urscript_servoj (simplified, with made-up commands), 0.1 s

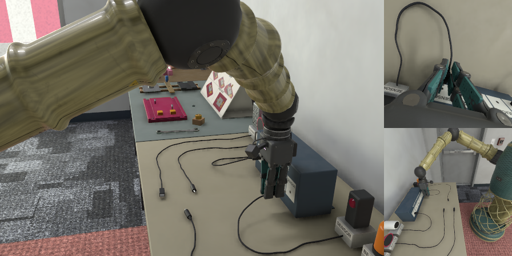R joints 119 20 39 82 -53 -59 54, 871 -136 70, 1 0 -100, 26 96 0, 11. Torso joints 611. Base. Camera 331 -754 557, 42 83 -37, 89 -45 -1
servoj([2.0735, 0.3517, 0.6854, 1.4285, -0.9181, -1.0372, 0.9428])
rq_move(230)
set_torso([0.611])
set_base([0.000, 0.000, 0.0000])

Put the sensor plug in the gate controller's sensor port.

servoj([2.0634, 0.3491, 0.6874, 1.4074, -0.9102, -1.0466, 0.9316])
rq_move(255)
set_base([0.000, 0.000, 0.0002])
